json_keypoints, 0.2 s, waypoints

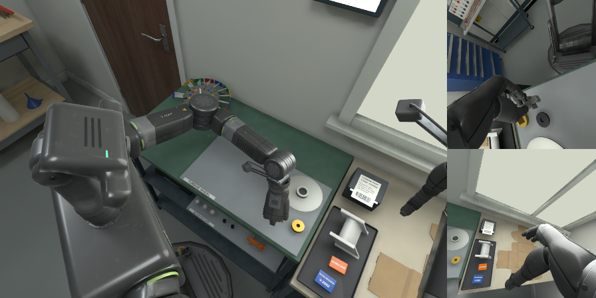R 502 -288 540, 0 0 -100, 100 0 0, 96, tips 15 -12 123, 21 106 124, 4 106 125, -13 107 122, -28 104 102. L 412 -71 109, 33 2 -94, 72 64 26, 1, tips 15 -38 124, 25 -53 126, 7 -55 125, -10 -41 57, -22 -41 52. Base. Camera 101 -289 943, 29 52 -80, 87 -50 -1
{"right": {"points": [501.8, -288.6, 660.4, 443.9, -288.5, 540.4, 559.9, -288.5, 540.5], "thumb": [14.9, -12.0, 123.1], "index": [21.1, 105.6, 124.2], "middle": [3.9, 106.3, 125.3], "ring": [-12.5, 106.7, 121.6], "little": [-28.2, 104.4, 102.2]}, "left": {"points": [372.7, -72.6, 222.5, 419.8, -64.0, 112.0, 404.8, -77.3, 106.5], "thumb": [15.1, -38.2, 124.0], "index": [24.8, -53.0, 125.8], "middle": [6.9, -54.9, 125.3], "ring": [-9.7, -41.1, 57.3], "little": [-21.6, -40.7, 52.2]}, "base": [0.0, 0.0, 0.000]}

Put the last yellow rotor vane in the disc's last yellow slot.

{"right": {"points": [501.7, -287.5, 660.7, 443.7, -287.6, 540.7, 559.7, -287.6, 540.8]}, "left": {"points": [372.8, -20.3, 237.3, 414.4, 2.1, 126.6, 404.8, -14.6, 121.3], "thumb": [17.0, -53.8, 118.1], "index": [22.2, -44.6, 122.6], "middle": [5.5, -48.4, 122.2], "ring": [-9.8, -41.6, 56.8], "little": [-21.2, -40.7, 52.2]}}
